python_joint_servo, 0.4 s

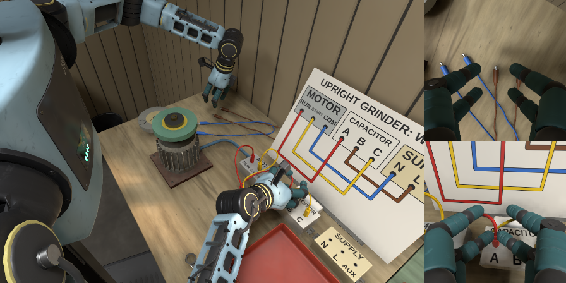R joints 11 24 -48 104 -17 -42 138, 528 -35 890, 83 30 -47, 33 -94 -1, 27, tips 19 -22 131, 19 22 131, -19 9 127, -19 -9 127. L joints 78 57 -99 85 79 -84 -108, 464 378 890, -16 20 -97, 76 65 1, 34, tips 19 25 130, 19 -25 131, -19 -26 131, -19 25 131. Torso joints 764. Base. Camera 216 -342 1453, 22 66 -72, 95 -33 -2
right.servo_j([0.191, 0.412, -0.841, 1.817, -0.291, -0.739, 2.407])
right.gripper.move(0.027)
right.move_thumb(0.019, -0.022, 0.131)
right.move_index(0.019, 0.022, 0.131)
right.move_middle(-0.019, 0.009, 0.127)
right.move_ring(-0.019, -0.009, 0.127)
left.servo_j([1.354, 0.990, -1.732, 1.486, 1.381, -1.468, -1.893])
left.gripper.move(0.034)
left.move_thumb(0.019, 0.025, 0.130)
left.move_index(0.019, -0.025, 0.131)
left.move_middle(-0.019, -0.026, 0.131)
left.move_ring(-0.019, 0.025, 0.131)
torso.move(0.764)
base.move(0.000, 0.000, 0.000)

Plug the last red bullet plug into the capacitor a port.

right.servo_j([0.196, 0.408, -0.841, 1.806, -0.284, -0.740, 2.405])
right.gripper.move(0.020)
right.move_thumb(0.019, -0.018, 0.130)
right.move_index(0.019, 0.016, 0.130)
right.move_middle(-0.019, 0.011, 0.130)
right.move_ring(-0.019, -0.012, 0.129)
left.servo_j([1.343, 0.980, -1.735, 1.467, 1.378, -1.454, -1.904])
left.gripper.move(0.026)
left.move_thumb(0.019, 0.021, 0.130)
left.move_index(0.019, -0.020, 0.131)
left.move_middle(-0.019, -0.021, 0.131)
left.move_ring(-0.019, 0.021, 0.131)
